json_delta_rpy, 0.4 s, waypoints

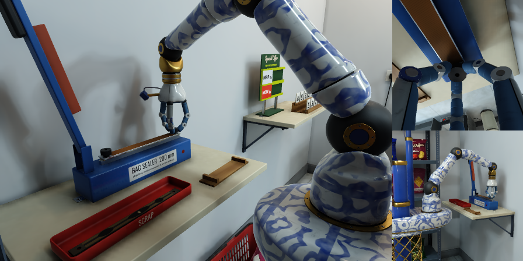R 580 -26 957, 0 1 -100, 53 -85 0, 20, tips 0 -18 146, 16 7 145, -17 8 146. Base. Camera -2 558 1194, 61 -74 -29, -77 -64 -1

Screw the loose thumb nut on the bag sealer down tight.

{"arm": {"position": {"x": 1.0, "y": -1.4, "z": 0.7}, "rotation": {"roll": -0.3, "pitch": -0.2, "yaw": -51.4}, "grip": 0.04, "thumb": {"thumb_x": 0.0, "thumb_y": 20.3, "thumb_z": -11.2}, "index": {"index_x": -26.5, "index_y": -9.9, "index_z": -16.7}, "middle": {"middle_x": 26.2, "middle_y": -15.5, "middle_z": -17.9}}, "base": {"forward": 0.0, "left": -0.1, "turn_left": 0.0}}
